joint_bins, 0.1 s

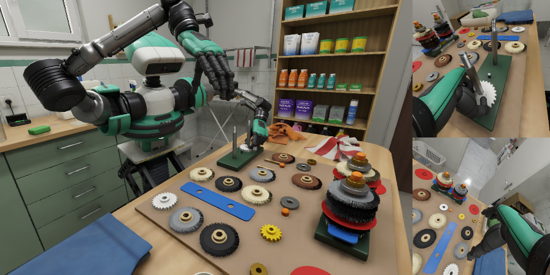R joints 128 39 -77 92 -96 98 -128, 524 -127 347, 0 0 -100, 100 0 0, 96, tips 15 -12 123, 21 106 124, 4 106 125, -13 107 122, -28 104 102. L joints 38 92 -36 119 124 -54 -19, 395 244 44, -28 -32 -91, -74 67 -1, 16, tips 17 -24 107, 18 -66 108, 6 -45 63, -10 -43 56, -22 -42 51. Torso joints 214. Base. Camera 859 -481 413, -66 66 -35, 71 70 -3

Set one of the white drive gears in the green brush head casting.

128 128 128 128 128 128 128 255 128 128 128 128 128 128 128 128 128 128 128 128 128 128 128 128 128 128 128 128 128 128 52 128 128 128 128 127 128 128 128 128 128 128 128 128 128 128 128 128 128 128
